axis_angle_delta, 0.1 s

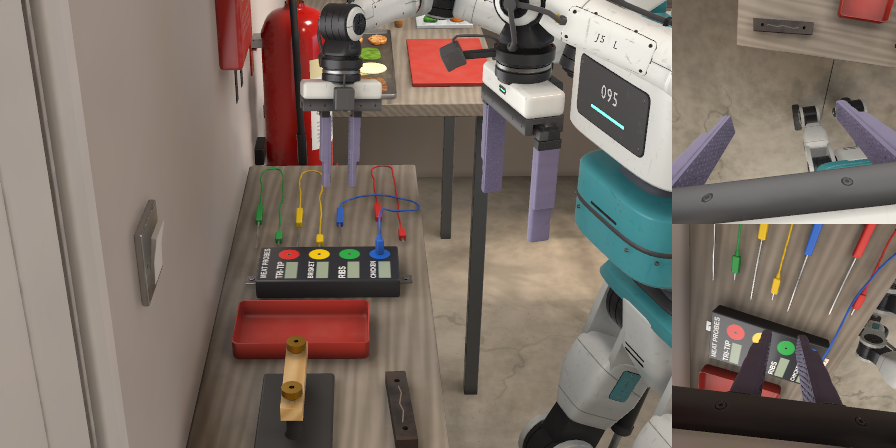R 493 -249 135, 9 21 -97, -99 12 -7, 31. L 401 240 303, 0 0 -100, 0 -100 0, 128. Base. Camera 897 1291 865, -22 -86 -46, -97 26 -2

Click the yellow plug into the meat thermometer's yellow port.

right position: 1.0 -2.6 -1.6; rotation: 0.98 -0.05 -0.17 9.0
left position: 0.0 0.0 0.0; rotation: 0.99 0.12 0.09 0.1
base: 0.0 0.0 0.0
